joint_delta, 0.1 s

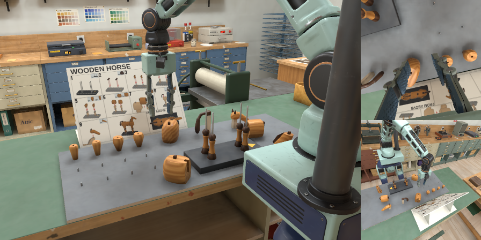R joints -3 38 24 91 -17 56 32, 536 182 156, -1 0 -100, 0 100 0, 49. Torso joints 430. Base. Camera -340 495 479, 85 -37 -37, -41 -91 -2

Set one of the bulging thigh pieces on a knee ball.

R453568488413487513522500 B500500500
